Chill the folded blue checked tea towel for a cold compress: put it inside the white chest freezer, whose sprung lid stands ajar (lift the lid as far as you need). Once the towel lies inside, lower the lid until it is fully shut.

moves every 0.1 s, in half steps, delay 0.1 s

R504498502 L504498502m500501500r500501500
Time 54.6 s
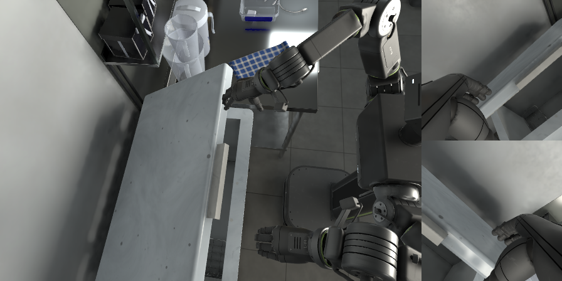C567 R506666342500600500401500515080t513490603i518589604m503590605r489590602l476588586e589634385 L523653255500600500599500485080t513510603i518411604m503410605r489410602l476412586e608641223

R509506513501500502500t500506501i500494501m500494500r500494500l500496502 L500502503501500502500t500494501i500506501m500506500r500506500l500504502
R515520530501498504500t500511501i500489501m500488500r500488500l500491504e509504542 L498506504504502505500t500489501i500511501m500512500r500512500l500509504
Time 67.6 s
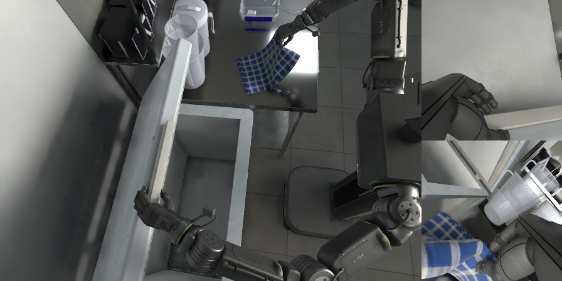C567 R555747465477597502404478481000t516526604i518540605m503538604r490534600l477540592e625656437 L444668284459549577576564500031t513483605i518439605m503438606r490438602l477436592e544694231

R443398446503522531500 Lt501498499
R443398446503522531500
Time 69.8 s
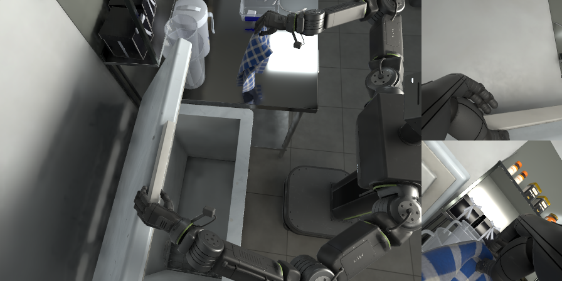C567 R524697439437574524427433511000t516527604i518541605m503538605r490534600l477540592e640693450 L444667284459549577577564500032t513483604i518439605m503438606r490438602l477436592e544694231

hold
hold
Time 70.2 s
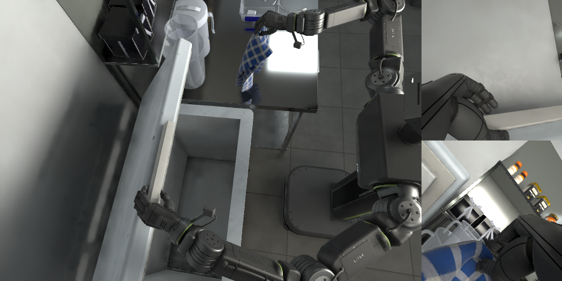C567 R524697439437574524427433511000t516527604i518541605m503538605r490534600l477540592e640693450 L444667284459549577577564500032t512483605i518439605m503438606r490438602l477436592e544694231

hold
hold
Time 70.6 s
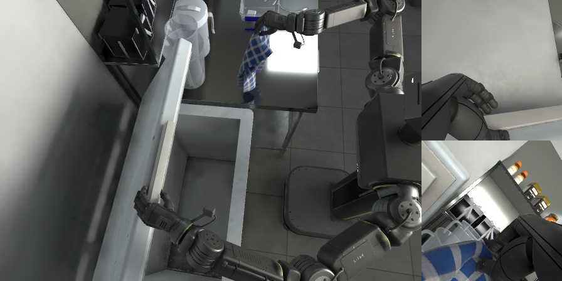C567 R524697439437574524427433511000t516527604i518541605m503538605r490534600l477540592e640693450 L444667284459549577577564500032t513483605i518439605m503438606r490438602l477436592e544694231

hold
hold
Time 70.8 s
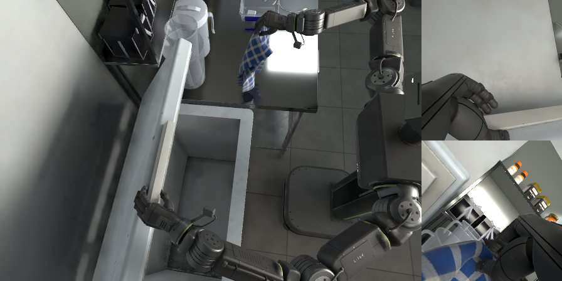C567 R524697439437574524427433511000t516527604i518541605m503538605r490534600l477540592e640693450 L444667284459549577577564500032t513483605i518439605m503438606r490438602l477436592e544694231

hold
hold
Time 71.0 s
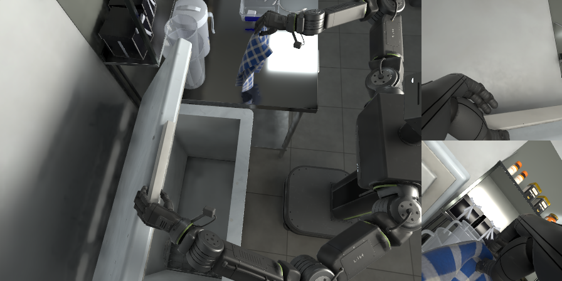C567 R524697439437574524427433511000t516527604i518541605m503538605r490534600l477540592e640693450 L444667284459549577577564500032t513483605i518439605m503438606r490438602l477436592e544694231

hold
hold
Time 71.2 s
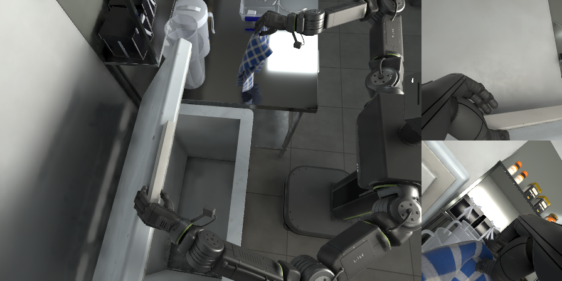C567 R524697439437574524427433511000t516527604i518541605m503538605r490534600l477540592e640693450 L444667284459549577577564500032t513483605i518439605m503438606r490438602l477436592e544694231

hold
hold
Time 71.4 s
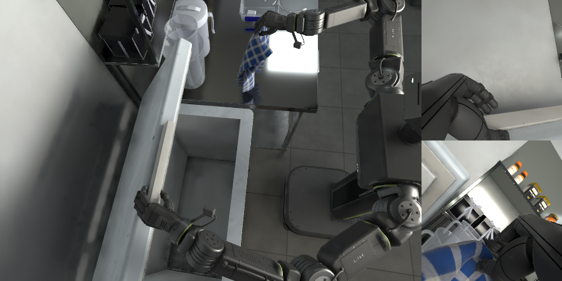C567 R524697439437574524427433511000t516527604i518541605m503538605r490534600l477540592e640693450 L444667284459549577577564500032t513483605i518439605m503438606r490438602l477436592e544694231

hold
hold
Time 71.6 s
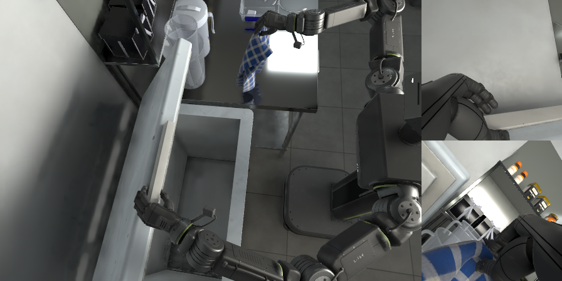C567 R524697439437574524427433511000t516527604i518541605m503538605r490534600l477540592e640693450 L444667284459549577577564500032t513483605i518439605m503438606r490438602l477436592e544694231

hold
hold
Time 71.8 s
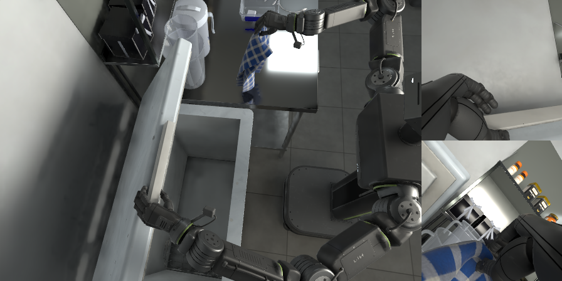C567 R524697439437574524427433511000t516527604i518541605m503538605r490534600l477540592e640693450 L444667284459549577577564500032t513483605i518439605m503438606r490438602l477436592e544694231

hold
hold
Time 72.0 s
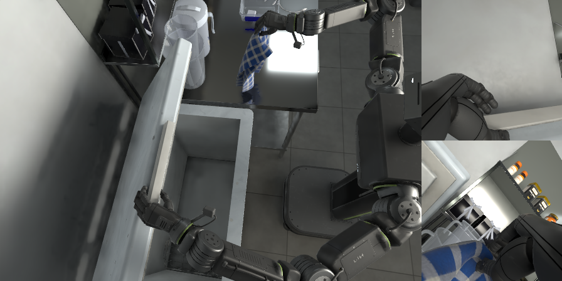C567 R524697439437574524427433511000t516527604i518541605m503538605r490534600l477540592e640693450 L444667284459549577577564500032t513483605i518439605m503438606r490438602l477436592e544694231

hold
hold
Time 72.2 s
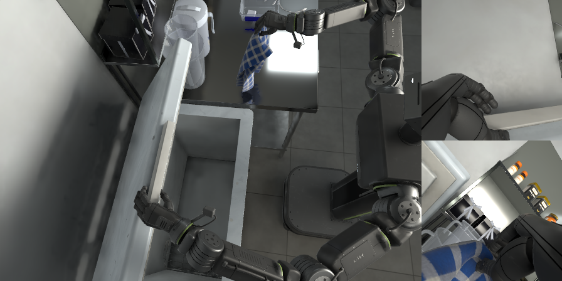C567 R524697439437574524427433511000t516527604i518541605m503538605r490534600l477540592e640693450 L444667284459549577577564500032t513483605i518439605m503438606r490438602l477436592e544694231

hold
Lt500499499
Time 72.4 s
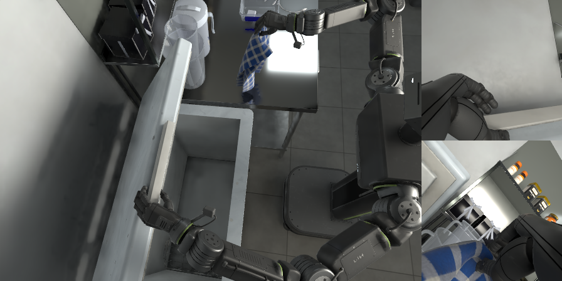C567 R524697439437574524427433511000t516527604i518541605m503538605r490534600l477540592e640693450 L444667284459549577577564500032t513483605i518439605m503438606r490438602l477436592e544694231

hold
R503498497
R493498485498498501500
R479498466497498500500
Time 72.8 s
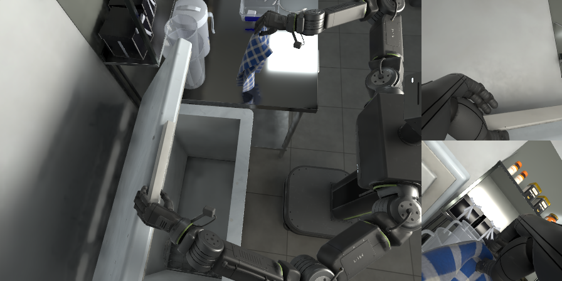C567 R524697439437574524427433511000t516527604i518541605m503538605r490534600l477540592e640693450 L444667284459549577577564500032t512483604i518439605m503438606r490438602l477436592e544694231

R458498438496498498500 Lt501498500
R439498413496496498500
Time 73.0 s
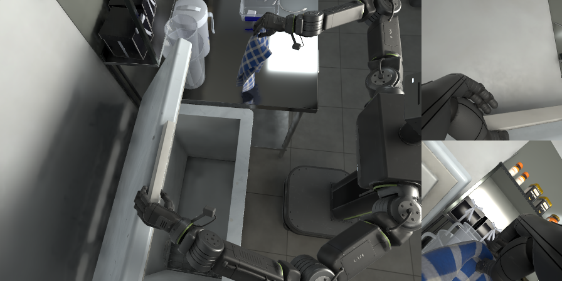C567 R521697435437574522426434511000t516527604i518541605m503538605r490534600l477540592e634696451 L444667284459549577577564500032t512483604i518439605m503438606r490438602l477436592e544694231

R428496396493496498500 Lt501498501
R422496390493496498500
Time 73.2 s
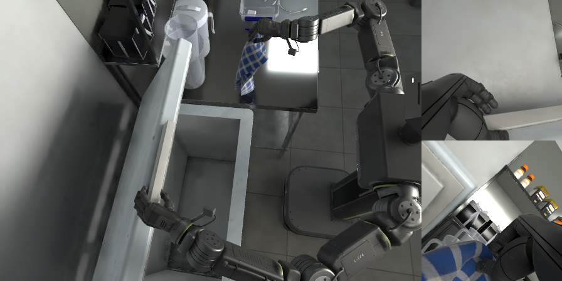C567 R517697429437575521426434512000t516527604i518541605m503538605r490534600l477540592e629700451 L444667284459549577577564500032t512483604i518439605m503438606r490438602l477436592e544694231

R424496389493496498500
R423496387496494498500
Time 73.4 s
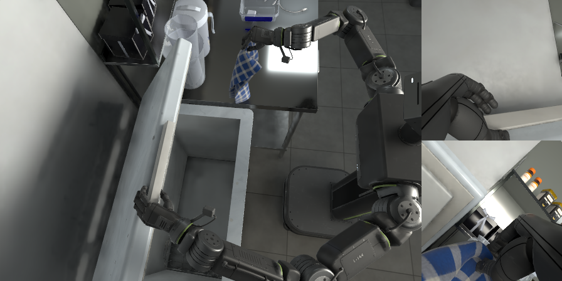C567 R510697420438576519425435512000t516527604i518541605m503538605r490534600l477540592e615707451 L444668284459549577577564500032t513483605i518439605m503438606r490438602l477436592e544694231

R423498387496494498500e357524446
R423502387495494497500e375496446
